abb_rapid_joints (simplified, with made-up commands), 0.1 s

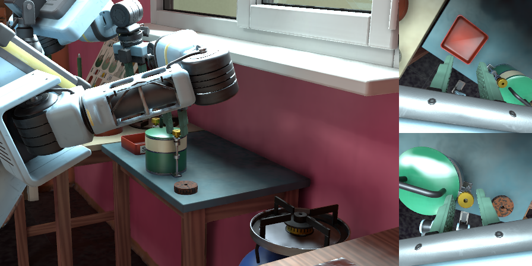R joints 148 38 -96 116 -84 82 59, 502 -125 869, 22 7 -97, 32 -95 0, 34. L joints 144 29 -81 97 95 -104 -97, 548 132 945, 19 5 -98, 26 -97 0, 38. Torso joints 235. Base. Camera -342 -1289 1255, 60 76 -26, 79 -62 1
T_ROB_R: MoveAbsJ [147.8,37.9,-96.0,115.7,-84.1,82.1,59.2], v10, fine, tool0;
T_ROB_R: g_MoveTo 34.5;
T_ROB_L: MoveAbsJ [143.8,29.5,-81.0,96.9,95.2,-103.7,-97.0], v10, fine, tool0;
T_ROB_L: g_MoveTo 37.6;
Set_torso [234.6];
Set_base [0.0,0.0,0.0];

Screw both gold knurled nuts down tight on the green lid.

T_ROB_R: MoveAbsJ [147.2,35.4,-96.1,110.0,-78.2,85.8,55.4], v300, fine, tool0;
T_ROB_L: MoveAbsJ [144.8,23.4,-85.7,92.8,99.0,-102.0,-74.4], v300, fine, tool0;
Set_torso [235.4];
Set_base [-0.1,0.0,0.0];
